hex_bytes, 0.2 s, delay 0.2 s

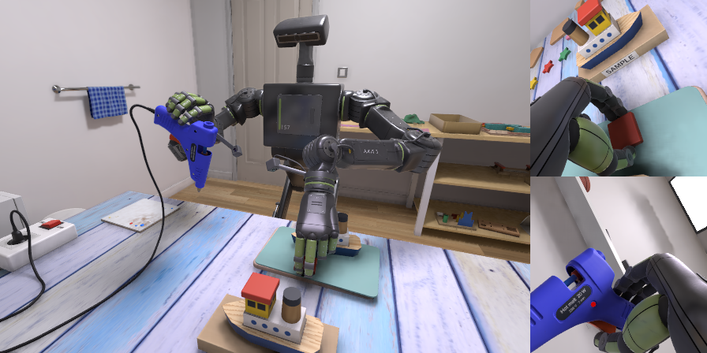R -174 89 536, -42 14 -90, 46 -82 -34, 44, tips 18 8 124, 21 65 125, 4 68 126, -13 71 122, -27 65 109. L 82 340 437, 0 100 0, 22 0 97, 39, tips 14 -21 124, 24 -73 126, 6 -77 124, -10 -40 63, -21 -39 57. Base. Camera 370, 0 34 94, 100 0 0

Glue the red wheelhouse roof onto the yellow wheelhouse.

81680A801800800800B27800800800800800800800800800800800800800800800805803665800800800C008008008008008008008008008007F48017EB7FA7FF7EB800800800
